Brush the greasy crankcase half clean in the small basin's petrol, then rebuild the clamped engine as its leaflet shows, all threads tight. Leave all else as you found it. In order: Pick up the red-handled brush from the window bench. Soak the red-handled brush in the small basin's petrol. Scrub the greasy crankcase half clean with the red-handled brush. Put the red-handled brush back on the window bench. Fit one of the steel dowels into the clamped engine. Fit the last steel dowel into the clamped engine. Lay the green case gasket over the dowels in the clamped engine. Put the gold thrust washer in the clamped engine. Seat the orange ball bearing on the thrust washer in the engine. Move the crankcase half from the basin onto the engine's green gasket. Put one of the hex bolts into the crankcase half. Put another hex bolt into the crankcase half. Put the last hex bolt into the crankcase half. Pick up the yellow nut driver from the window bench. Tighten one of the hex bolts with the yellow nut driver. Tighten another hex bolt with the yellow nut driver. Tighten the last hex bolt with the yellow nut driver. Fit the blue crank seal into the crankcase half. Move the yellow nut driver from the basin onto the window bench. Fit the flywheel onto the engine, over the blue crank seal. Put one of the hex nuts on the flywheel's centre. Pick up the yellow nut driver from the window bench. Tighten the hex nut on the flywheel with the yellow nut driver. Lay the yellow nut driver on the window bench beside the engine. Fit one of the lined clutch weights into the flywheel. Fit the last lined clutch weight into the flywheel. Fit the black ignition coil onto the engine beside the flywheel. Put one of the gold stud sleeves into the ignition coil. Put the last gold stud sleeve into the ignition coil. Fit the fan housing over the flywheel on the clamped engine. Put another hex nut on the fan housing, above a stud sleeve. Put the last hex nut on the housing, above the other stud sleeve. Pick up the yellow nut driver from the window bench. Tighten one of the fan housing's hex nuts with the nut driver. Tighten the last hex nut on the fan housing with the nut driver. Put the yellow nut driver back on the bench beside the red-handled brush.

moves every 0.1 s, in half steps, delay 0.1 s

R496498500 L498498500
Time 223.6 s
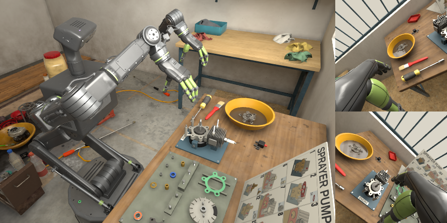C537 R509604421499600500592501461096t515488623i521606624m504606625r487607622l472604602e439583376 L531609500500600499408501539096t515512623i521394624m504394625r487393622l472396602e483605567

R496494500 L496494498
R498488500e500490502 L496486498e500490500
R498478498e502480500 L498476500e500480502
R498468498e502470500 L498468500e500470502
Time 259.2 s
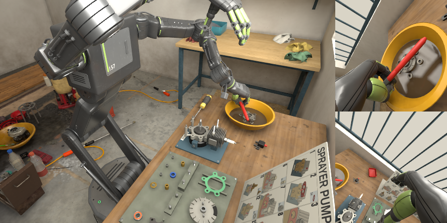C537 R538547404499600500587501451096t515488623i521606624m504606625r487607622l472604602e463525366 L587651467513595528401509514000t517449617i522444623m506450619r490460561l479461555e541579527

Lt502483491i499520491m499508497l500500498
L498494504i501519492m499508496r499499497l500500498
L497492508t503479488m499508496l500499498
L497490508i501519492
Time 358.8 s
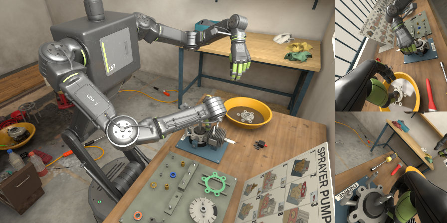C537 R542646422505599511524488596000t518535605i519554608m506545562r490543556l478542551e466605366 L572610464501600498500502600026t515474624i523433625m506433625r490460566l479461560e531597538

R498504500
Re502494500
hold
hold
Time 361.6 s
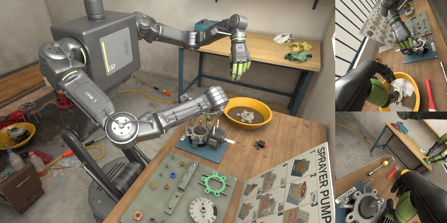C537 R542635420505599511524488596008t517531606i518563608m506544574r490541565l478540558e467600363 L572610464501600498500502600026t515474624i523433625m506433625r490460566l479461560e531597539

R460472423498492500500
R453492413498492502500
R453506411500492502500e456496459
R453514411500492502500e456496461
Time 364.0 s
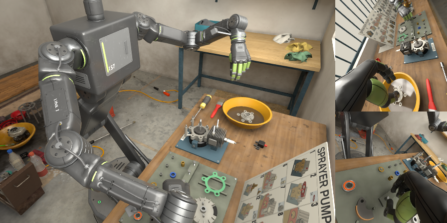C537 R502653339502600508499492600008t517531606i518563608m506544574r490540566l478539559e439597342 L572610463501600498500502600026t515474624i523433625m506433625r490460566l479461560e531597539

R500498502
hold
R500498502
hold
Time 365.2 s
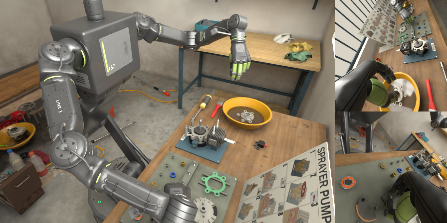C537 R503660340502600507500493600008t517531606i518563608m506544574r490540566l478539559e440600343 L572610463501600498500502600026t515474624i523433625m506433625r490460566l479461560e531597539

Rt500499501
hold
Ri500501499
R496500502
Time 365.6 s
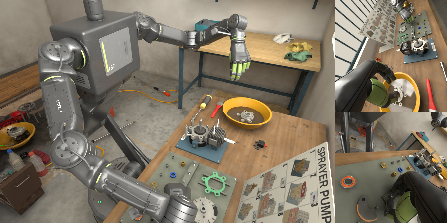C537 R503660340502600507500493600007t517531606i518563608m506544574r490540566l478539559e440600343 L572610463501600498500502600026t515474624i523433625m506433625r490460566l479461560e531597538

R496498500 L498498500
R496498500
Rt501498502i500500501
hold
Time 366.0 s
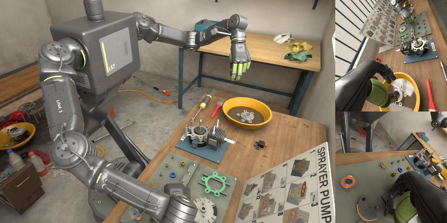C537 R503660340502600507500493600008t517531606i518564607m506544574r490540566l478539559e440600343 L572610463501600498500502600026t515474624i523433625m506433625r490460566l479461560e531597538

R496498500
Rt500504501i500495500
Rt500505500
Ri501495500
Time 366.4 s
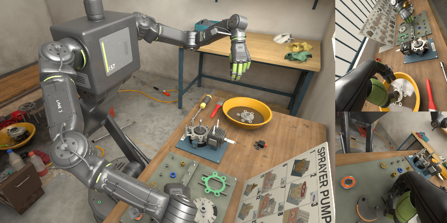C537 R503660340502600507500493600007t518531607i518563608m506544574r490540566l478539559e440599343 L572610463501600498500502600026t515474624i523433625m506433625r490460566l479461560e531597538

Ri501495500
Ri501495500
Rt500501500i500495500
Rt500498499i500499499
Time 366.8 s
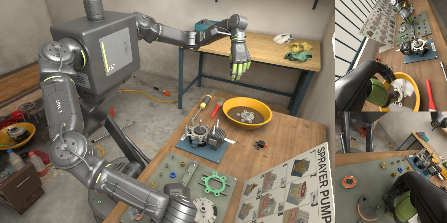C537 R502660340502600507500493600000t518535607i519556608m506544574r490540566l478539559e440599343 L572610463501600498500502600026t515474624i523433625m506433625r490460566l479461560e531597538

Rt500501498i500498498m500500499r500500499l501500499
Rt501503498i501496497m500500497r500500497l501501497
Ri501497498
Rt501504499i501496499m500500497r500500497l501500497
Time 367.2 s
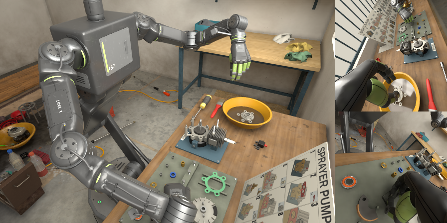C537 R502660340502600507500493600000t518535605i519555607m507544573r490540565l479539558e440600343 L572610463501600498500502600026t515474624i523433625m506433625r490460566l479461560e531597538

Rt500504499m500500497r500500497l500500498
Rm500500497r500500497l500500498
R498496502t500505498i500495498m500500497r500500497l500500498
R498490502m500500497r500500497l500501498
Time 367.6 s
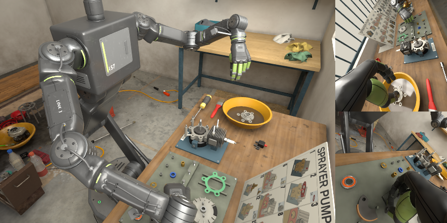C537 R502660340502600507500493600000t518536606i519554608m507544569r490540561l479540555e440600343 L572610463501600498500502600026t515474624i523433625m506433625r490460566l479461560e531597538

R498482500
R498474500m500500497r500501498l500501498
R498470502
R498480502
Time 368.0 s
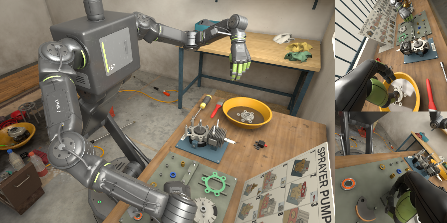C537 R502657340502600507500493600000t518536606i519554608m507544565r491540558l479541552e439599342 L572610463501600498500502600026t515474624i523433625m506433625r490460566l479461560e531597538

Rm500501498r499501499l500501499
hold
hold
R509490525500526500500i501495497r500502499e475500491
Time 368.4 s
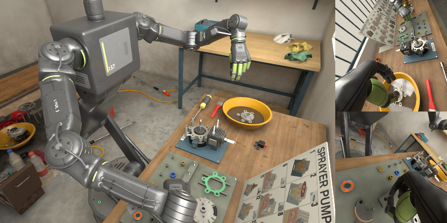C537 R502654340502600507500493600000t518536606i519554608m507545563r490541556l478542551e438598342 L572610463501600498500502600026t515474624i523433625m506433625r490460566l479461560e531597538

R521482552498552500500
R524478565498564500500
R527476569500568500500
R529476569500572500500
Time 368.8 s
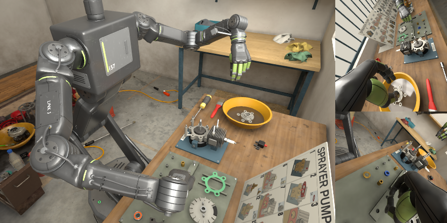C537 R506651349503600506531493595000t518536606i519554608m507545562r490543556l478542551e429599340 L572610463501600498500502600026t515474624i523433625m506433625r490460566l479461560e531597539

R531476570500572500500
R531476568500570498500e473494493
R529476565500566498500
R527476565500564498500e502510504
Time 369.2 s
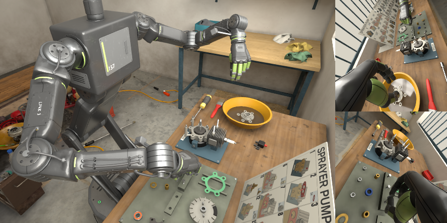C537 R513646363505600504575494566000t518536606i519554608m507545562r490543555l478542551e420599338 L572610463501600498500502600026t515474624i523433625m506433625r490460566l479461560e531597538

R528474563500564498500e517522512
R527474565500568498500e536530520
R529474567498570498500e557540532
R531472568498572498500
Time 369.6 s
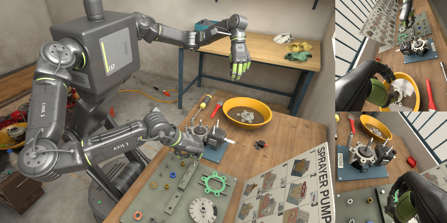C537 R519641378506600503597493523000t518536606i519554608m507545562r490543555l478542551e423603340 L572610463501600498500502600026t515474624i523433625m506433625r490460566l479461560e531597538

R533470566500572498500
R533474568500572498500
R531474568498572500500
R527486565498570500500
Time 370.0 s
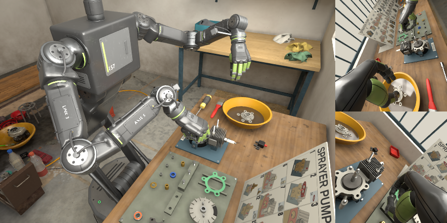C537 R527636393508600501595493470000t518536606i519554608m507545562r490543555l478542551e442613353 L572610463501600498500502600026t515474624i523433625m506433625r490460566l479461560e531597538

R524508559498566500500
R514532540498546502500e549516569
R502550516498520502500e509514529
R496542502
